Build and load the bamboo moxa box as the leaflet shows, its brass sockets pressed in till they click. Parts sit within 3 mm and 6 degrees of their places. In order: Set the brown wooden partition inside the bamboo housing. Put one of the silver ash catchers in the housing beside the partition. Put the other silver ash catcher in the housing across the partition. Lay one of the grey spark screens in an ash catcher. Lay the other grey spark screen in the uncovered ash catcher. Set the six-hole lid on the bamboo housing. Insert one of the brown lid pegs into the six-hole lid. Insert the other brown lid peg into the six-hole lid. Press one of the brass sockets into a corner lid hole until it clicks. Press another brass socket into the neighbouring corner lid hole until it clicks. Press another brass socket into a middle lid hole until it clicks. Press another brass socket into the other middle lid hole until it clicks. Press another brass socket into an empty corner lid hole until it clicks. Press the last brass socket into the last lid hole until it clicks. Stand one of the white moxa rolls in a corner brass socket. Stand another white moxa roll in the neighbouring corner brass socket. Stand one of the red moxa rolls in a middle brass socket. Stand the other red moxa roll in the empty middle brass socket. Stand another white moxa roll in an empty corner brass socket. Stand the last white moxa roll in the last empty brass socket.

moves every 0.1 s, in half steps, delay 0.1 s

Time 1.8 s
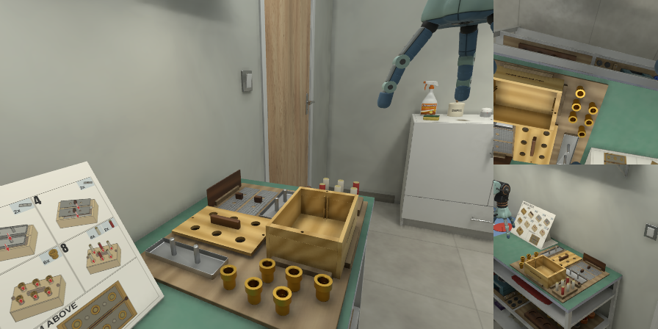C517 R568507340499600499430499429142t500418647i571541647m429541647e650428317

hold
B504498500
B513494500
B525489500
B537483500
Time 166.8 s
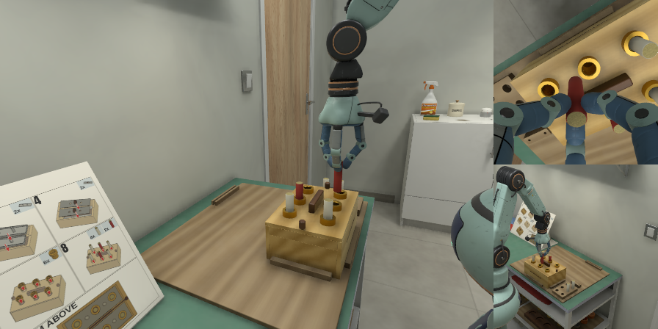C517 R547547390500600500400500497013t500487646i512507646m486508646e602420375

R496514495
hold
R500500500
hold
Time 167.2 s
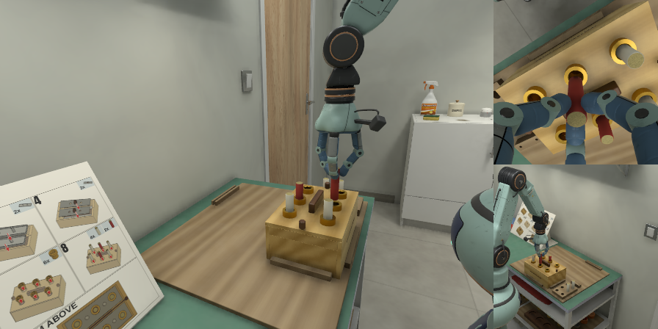C517 R546549389500600499400500497013t500487646i512507646m486508646e601420376

hold
R502506499498500501500
R503512500
R503516500498500501500
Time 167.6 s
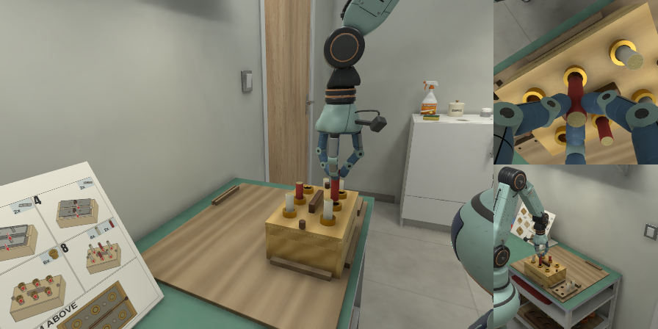C517 R547550389499600499400499497013t500487646i512507646m486508646e600420376

R500520500
R500528500
R500534500i489494494m510495495
R500538500
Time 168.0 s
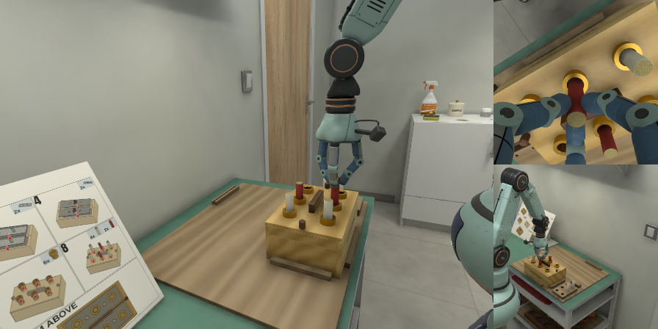C517 R547556389499600498400499497013t500487646i512507646m486508646e596423378

R500534500
R500520500
R500506500
hold
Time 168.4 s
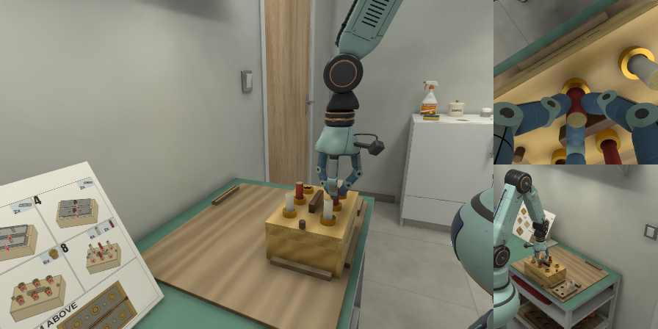C517 R547561389499600498400499497012t500487646i512507646m486508646e592425379

hold
Rt500505498i492496496m507496497
R500500500t500502499i497498499m503499499
Rt500499500i501501500m499501500
R500500500t500497500i503502500m497502500
Rt500495500i504502500m496502500
R500498500t500489500i509505500m491505500
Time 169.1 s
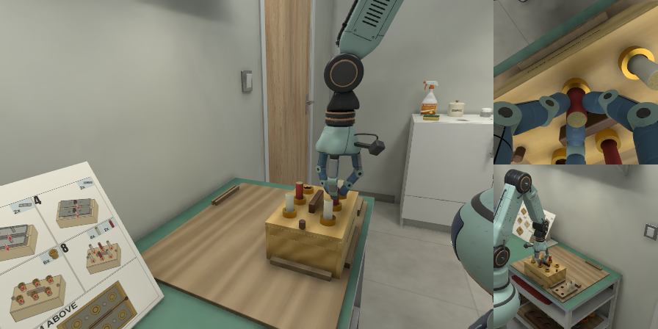C517 R547561389499600498400499497017t500484646i514508646m484509646e592425379

R500486500t500491500i507504500m494503500
R500472500
R500458500
R502448506
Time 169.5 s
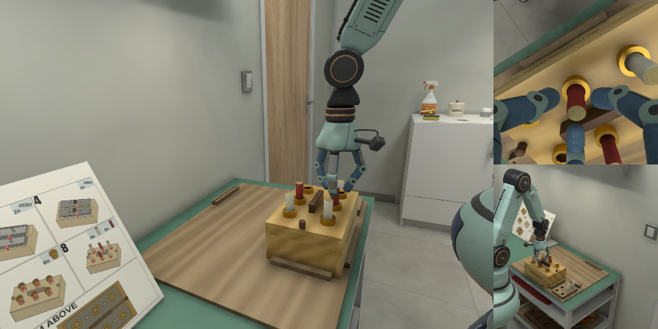C517 R547557389499600498400499497034t500475646i522512646m478512646e597422377

R511458530
R520478555
R529498579
R532510594
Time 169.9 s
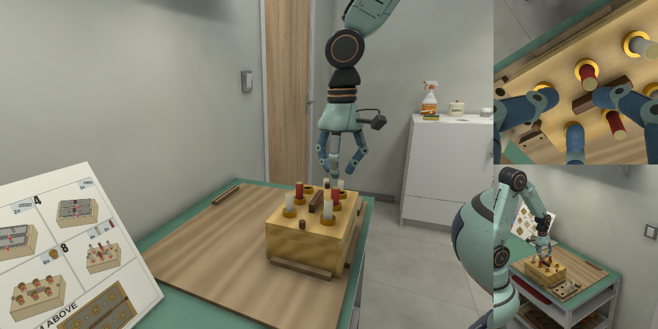C517 R550549397498600498400498497034t500475646i522513646m478512646e603420379

R536516601502500499500
R537520600
R537524600
R537528600504500499500
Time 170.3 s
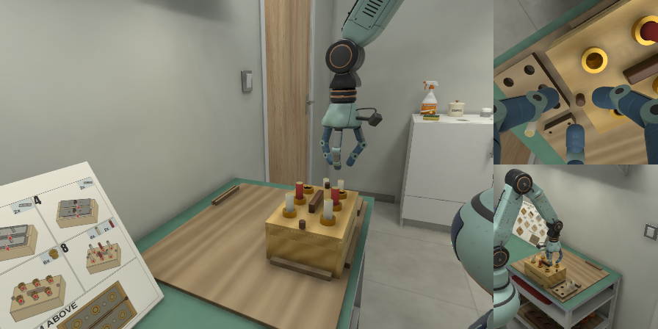C517 R558553419499600498400498497034t500475646i522513646m478512646e602423389

R535538597
R532550589
R524560570
R518566549
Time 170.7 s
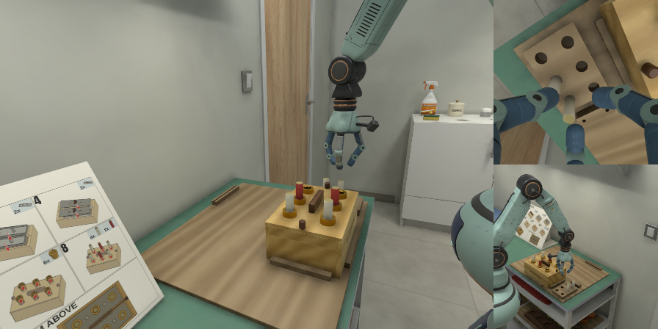C517 R566562439499600499400499497034t500475646i522513646m478512646e599430403

R511556527
R503538510
R498518501
hold
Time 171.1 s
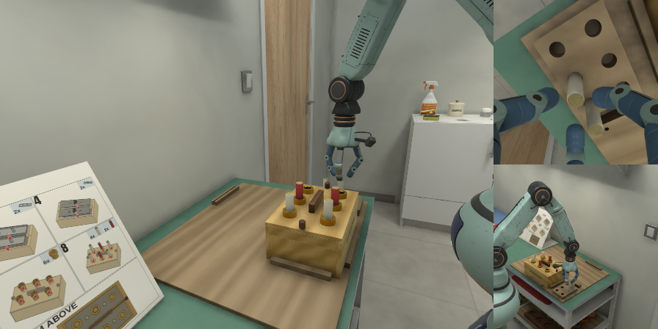C517 R568572444499600499400499497034t500475646i522513646m478512646e595435409

hold
hold
R500520500t500511500i490494500m510495500
R502538499
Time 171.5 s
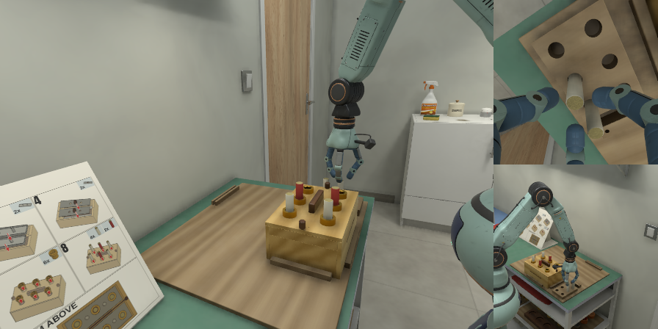C517 R568573444499600500400499497034t500475646i522512646m478512646e595436410

R500528500t500511500i490494500m510495500
Rt500502499i495498498m504498498
R502500499t500504498i492496496m507496496
Rt500507496i489494493m510494494
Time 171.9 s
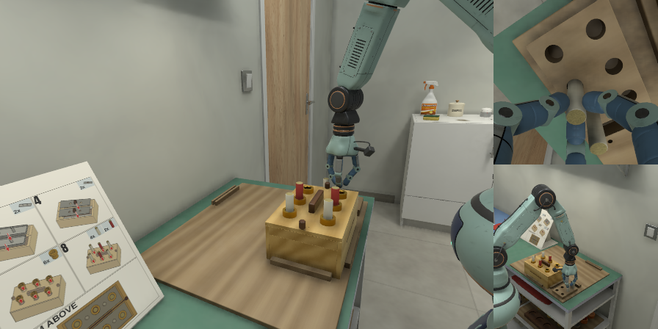C517 R568578444499600500400499497015t500484646i513508647m486508646e593438412

Ri490494494
Ri491495495
hold
R500498500
R500488500
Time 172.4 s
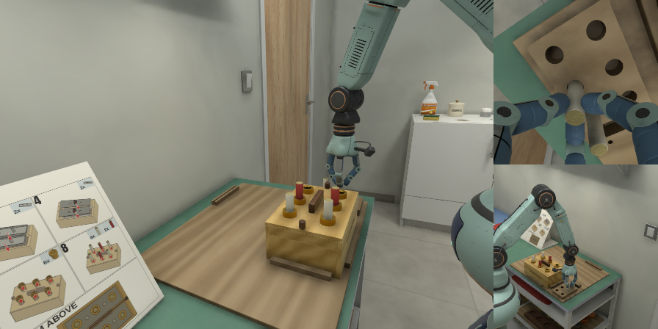C517 R568578444499600500400499497013t500485646i512507646m487507646e593438412

R500472500
R500448500
R498428494
R492420473
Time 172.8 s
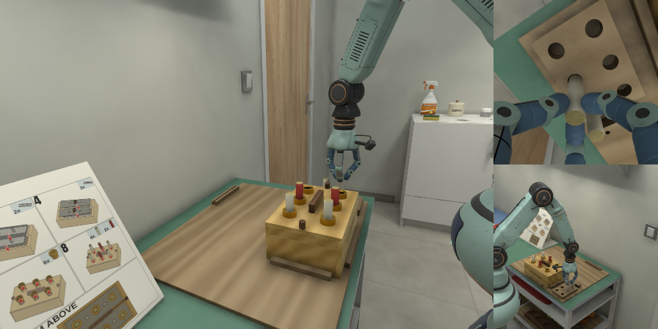C517 R568569444499600500400499497013t500485646i512507646m487507646e598432406

R484422449
R476438427
R471454411499500498500
R468466403
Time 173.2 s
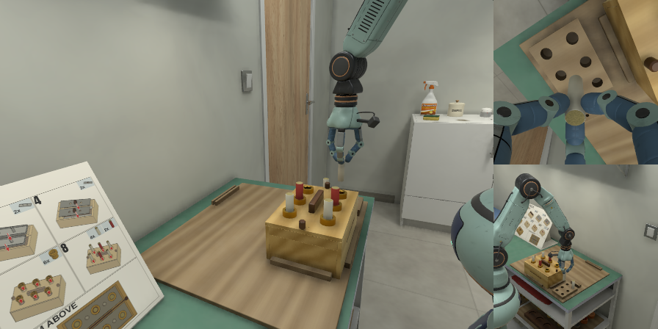C517 R564554431499600500400499497013t500485646i512507646m487507646e603423391

R468474403
R472480408
R476488420
R483498445
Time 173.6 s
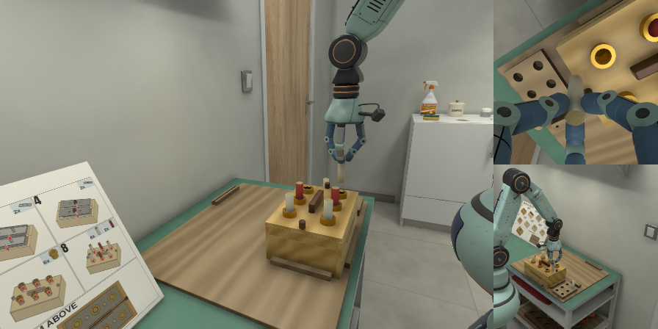C517 R557548410500600501400500497013t500485646i512507646m487507646e606420381

R488508469
R495508486
hold
hold
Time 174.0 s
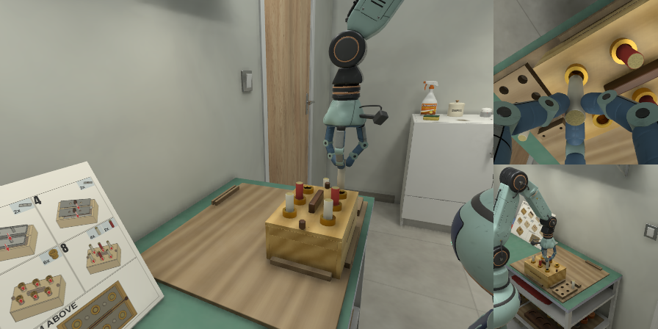C517 R555549404500600500400500497013t500485646i512507646m487507646e605420380

hold
R500506500
R499512498503500500500
R499516498
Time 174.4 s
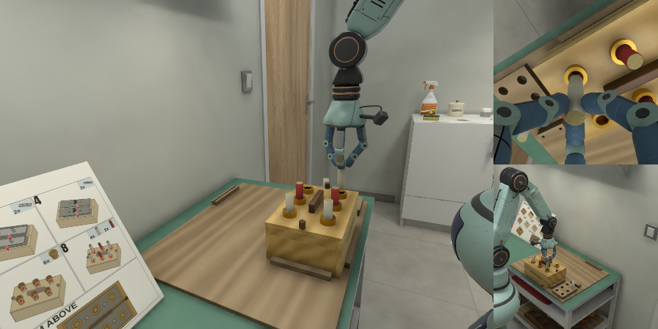C517 R555550404499600500400499497013t500485646i512507646m487507646e604420380

R500518500t500507497i492494496m510496496
R500526500
R500534500
R498536501
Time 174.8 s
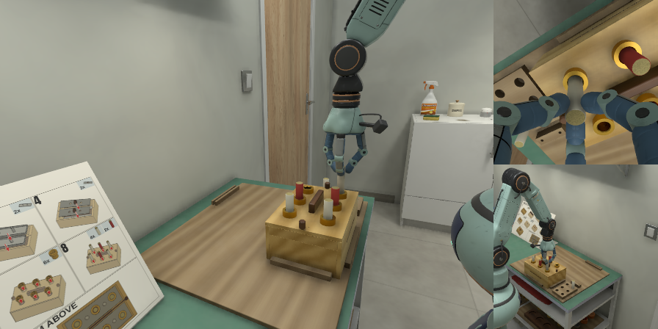C517 R555556404499600501400499497013t500485646i513506646m488508646e599422382

R500534500
R502520499
R500508500
Ri490495495m508495495
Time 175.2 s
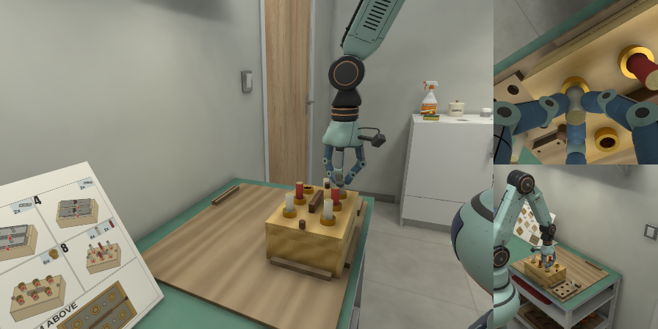C517 R555561404499600501400499497013t500485646i513506646m488508646e596424384

R500502500
Rt500505498i493497497m506496497
Rt500502499i498499499m502499499
R500500500t500499500i501500500m499501500
Rt500497500i503501500m498502500
R500500500t500495500i504502500m496502500
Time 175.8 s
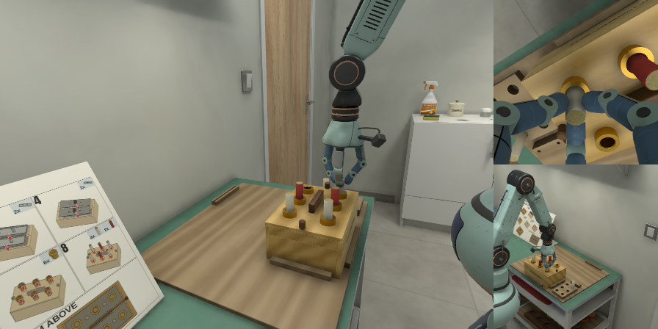C517 R555561404499600501400499497016t500484646i515507646m486508646e596424384

Rt500490500i509506500m491505500
R500498500t500493501i507505501m493504501
R500486500
R500474500i501501500
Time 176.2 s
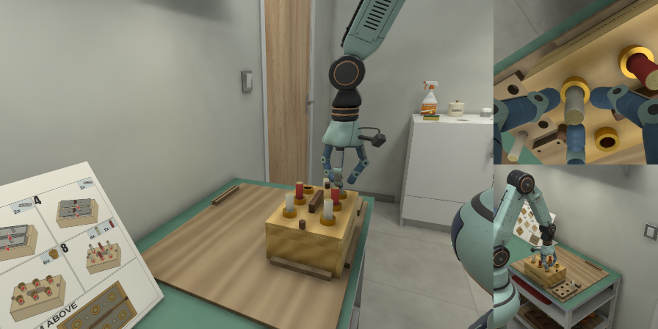C517 R555559404499600501400499497033t500475646i522512647m479512646e597423384

R500462500i500501500
R501456504
R502468522
R503488546
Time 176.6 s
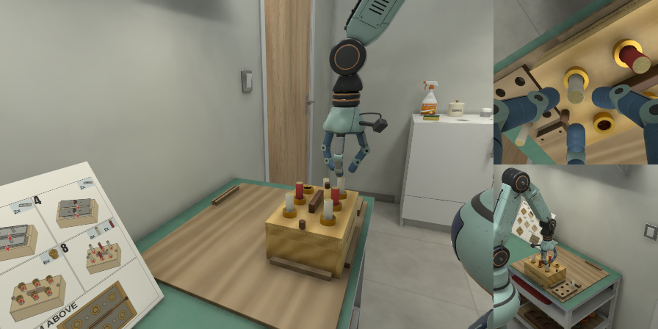C517 R555551406499600501400499497034t500475647i522513647m479513647e603421381

R504506573
R504518593499500498500
R506524602
R505528605
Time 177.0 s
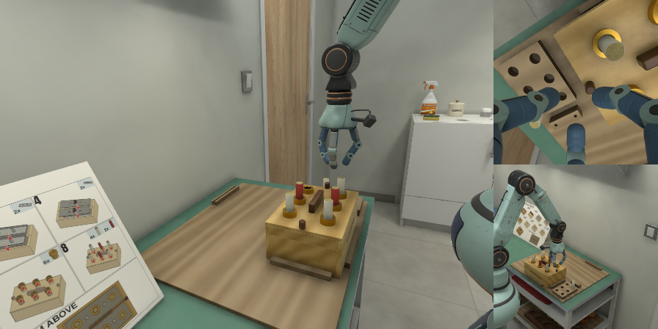C517 R556554425500600500400500497034t500475647i522513647m479513647e599425391

R506536602
R505546595
R505558575
R503564553501500502500
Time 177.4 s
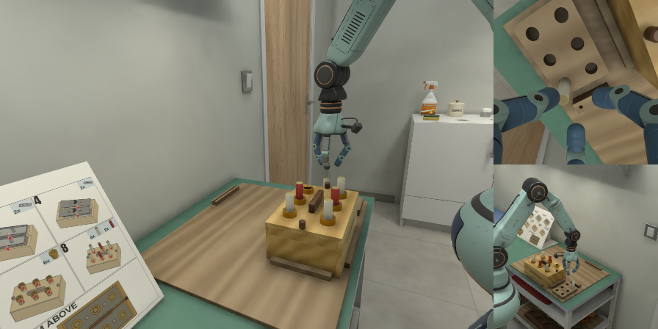C517 R558564445500600499400500497034t500475647i522513647m479513647e594434405

R501552530
R500534510
R500516500
hold
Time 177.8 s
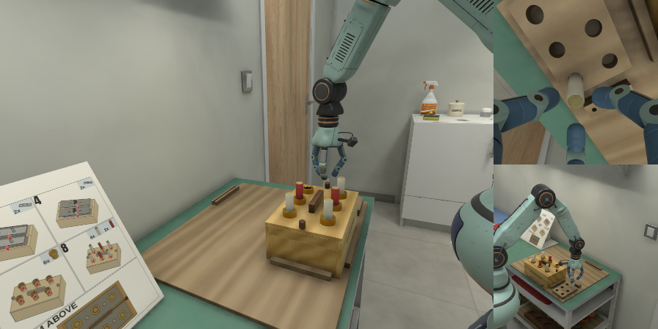C517 R558572449499600500400499497034t500475647i522513647m479513647e591439411

R500500500
hold
R500504500t500506500i494497500m505497500
R500520500t500512500i489494500m510494500
R500536500t500507500i494496500m506496500
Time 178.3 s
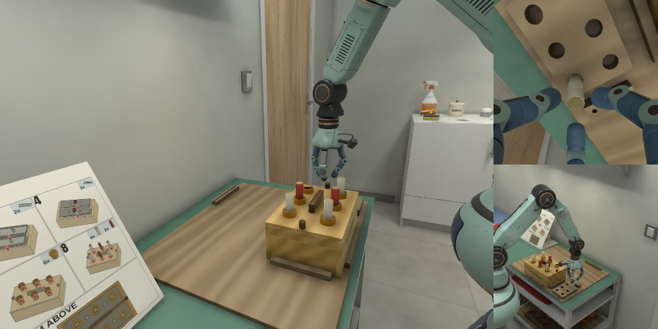C517 R558574449499600500400499497024t500481647i518510647m482511647e590440412

R500528500t500505498i494496497m506496497
Rt500504500i496498500m504497500
Rt500504499i496498498m504498498
Rt500506498i492495497m508496497
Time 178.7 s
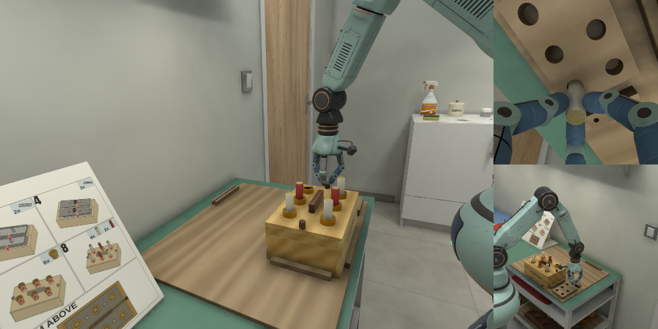C517 R558578449499600500400499497014t500485647i513508647m486508647e589442414

Rt500509495i488493493m511494493
Rm511494494
Rt500508496
R500498500i489494494
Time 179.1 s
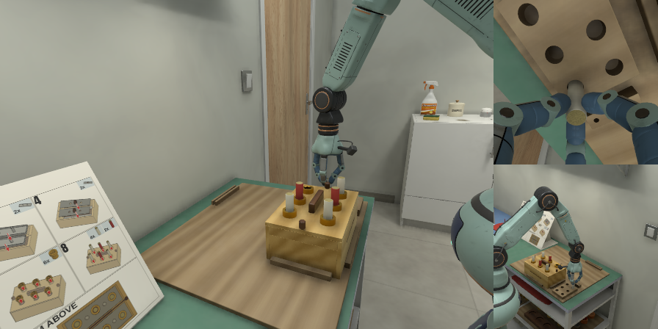C517 R558578449499600500400499497012t500486646i513507646m487507646e589442414

R500490500
R500478500
R500458500
R498438497
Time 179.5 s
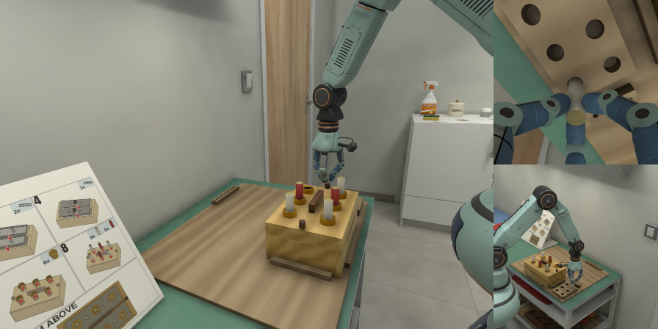C517 R558572449499600500400499497013t500486646i513507646m487507646e591439411

R492426486
R484420472
R472428454
R462442438499500498500
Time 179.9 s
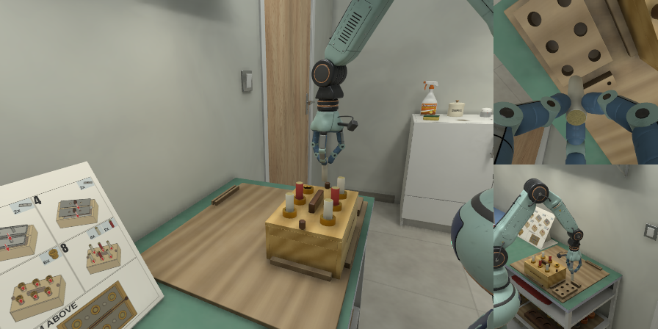C517 R554556443499600500400499497012t500486646i513507646m487507646e596430400

R456456430
R454468424
R454476422
R454480424
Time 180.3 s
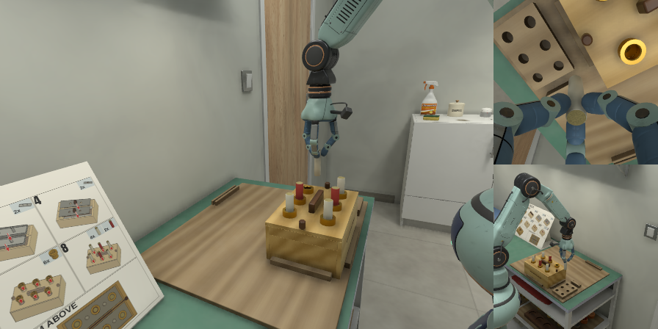C517 R544548427500600500400500497012t500486646i513507646m487507646e596426391

R457490432
R466500443
R479510466
R491516485
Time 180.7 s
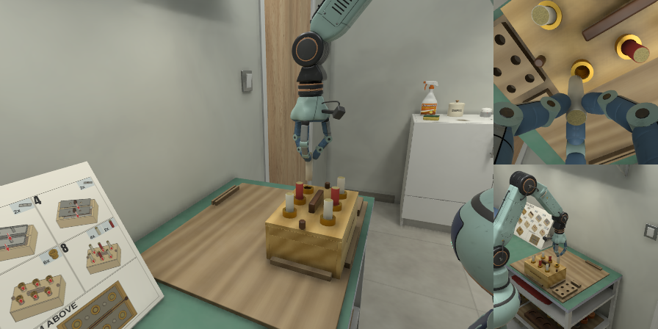C517 R536548415500600500400500497012t500486646i513507646m487507646e593426386

R496512495
hold
hold
hold
R502506499498500501500
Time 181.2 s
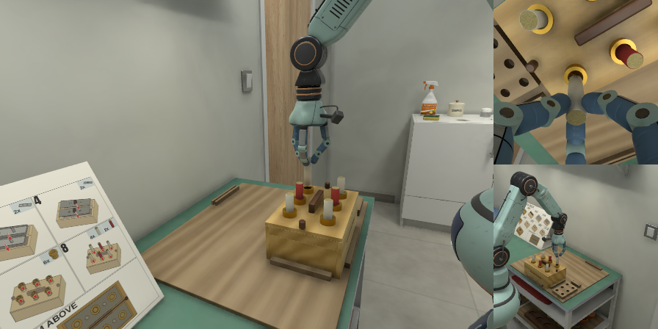C517 R536549414500600500400500497012t500486646i513507646m487507646e592426387

R503510500
R501514502
R500518500
R500528500
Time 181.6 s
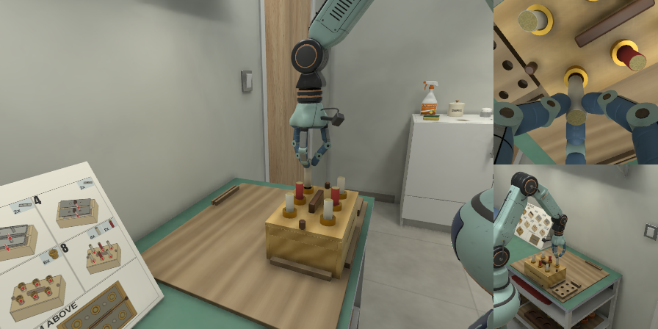C517 R536551414499600499400499497012t500486646i513507646m487507646e591427388

R500536500
R500538500
R502534499
R500520500
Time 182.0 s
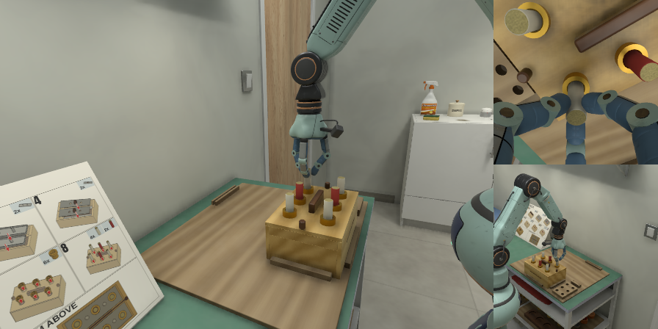C517 R536559414499600499400499497012t500486646i513507646m487507646e586431390

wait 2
Rt500505498i492496496m508496497
R500500500t500502499i497498499m503499499
Rt500499500i501500500m499500500
Rt500497500i503502500m497501500
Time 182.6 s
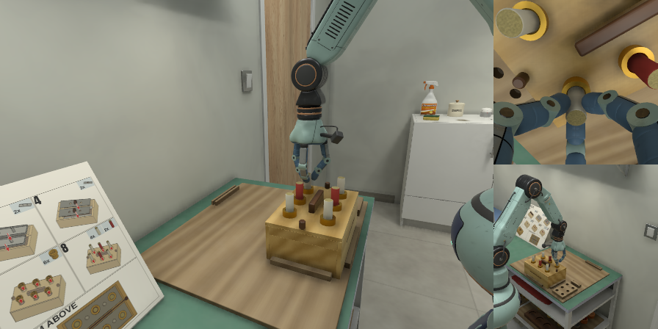C517 R536560414499600499400499497014t500485646i513508647m486508646e586431390

Rt500495500i504503500m496502500
R500498500t500482500i515509500m485509500
R500488500t500475500i522512500m479513500
R500472500i518510500m482511500
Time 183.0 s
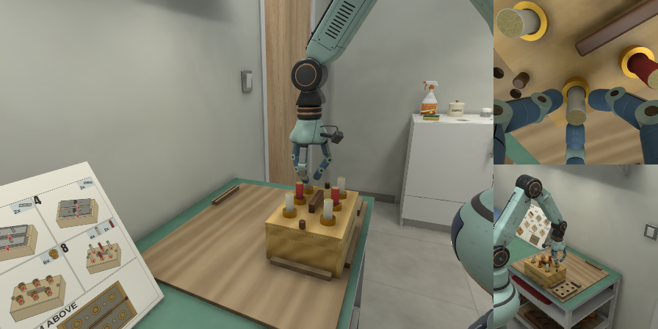C517 R536559414499600499400499497044t500469647i526515647m474515647e587430390

R503448500
R513428500
R538422501
R561426501
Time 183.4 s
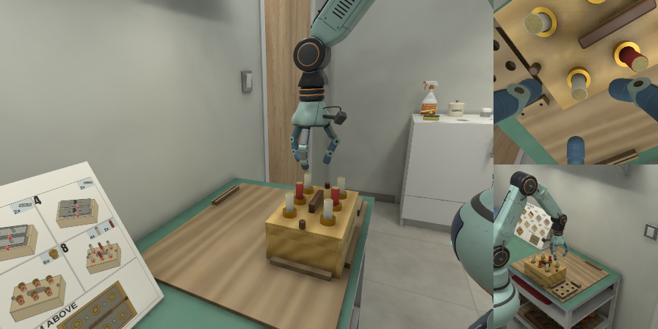C517 R540545414499600499400499497067t500458646i536521647m464521646e597424385

R572442502
R574460503502500499500
R555474503
R531484501
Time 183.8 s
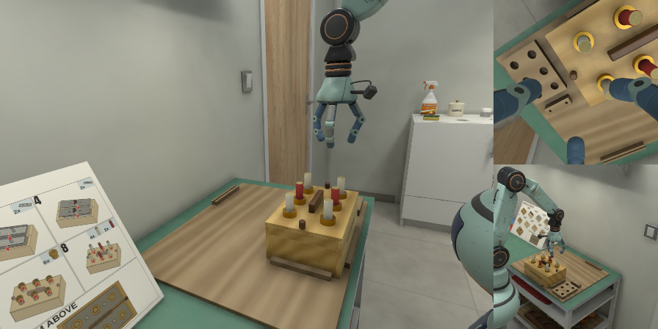C517 R555535414498600500400498497068t500458646i536521647m463521646e612417378

R514494502
hold
hold
hold
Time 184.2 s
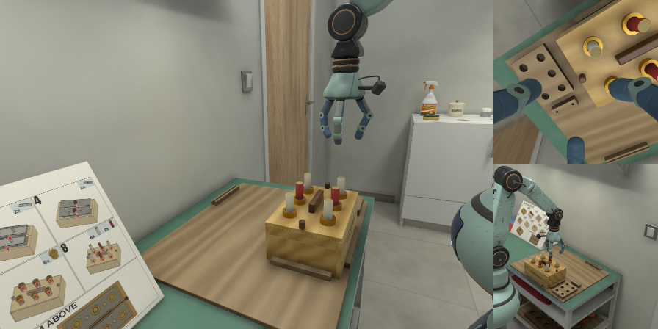C517 R557535414499600500400499497068t500458646i536521647m463521646e613417378

hold
hold
hold
hold
